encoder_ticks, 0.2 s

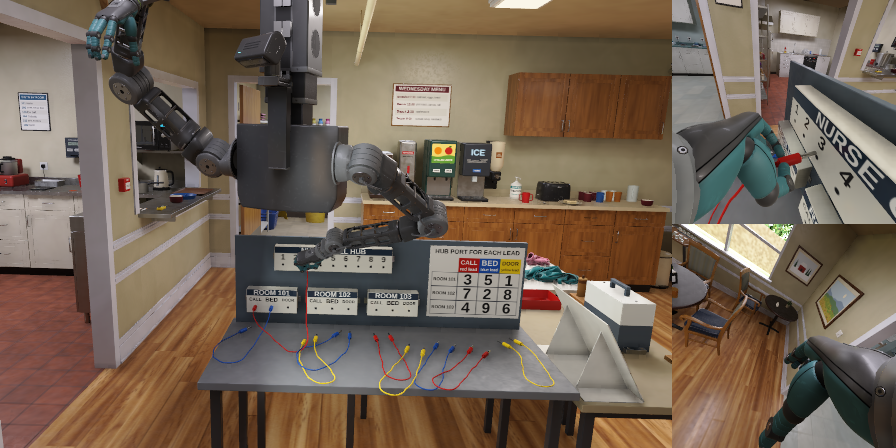R joints 152 44 -101 81 -73 99 -143, 470 -253 955, 0 0 -100, 100 0 0, 96, tips 15 -12 123, 21 106 124, 4 106 125, -13 107 122. L joints -46 43 -78 122 -3 -33 4, -261 -25 265, -59 -16 -79, -25 97 -1, 2, tips 17 -35 106, 18 -60 108, 6 -45 63, -10 -43 56. Torso joints 628. Base. Camera 1507 545 812, -95 -25 -19, -26 97 3
3773,2545,895,2968,1212,3170,417,96,15,-12,123,21,106,124,4,106,125,-13,107,122,1521,2533,1161,3441,2015,1675,2096,2,17,-35,106,18,-60,108,6,-45,63,-10,-43,56,628,0,0,2048

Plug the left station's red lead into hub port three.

3773,2545,895,2967,1212,3170,416,96,15,-12,123,21,106,124,4,106,125,-13,107,122,1559,2526,1139,3435,2053,1649,2071,0,21,-57,92,23,-39,94,6,-45,63,-10,-43,56,628,0,0,2048
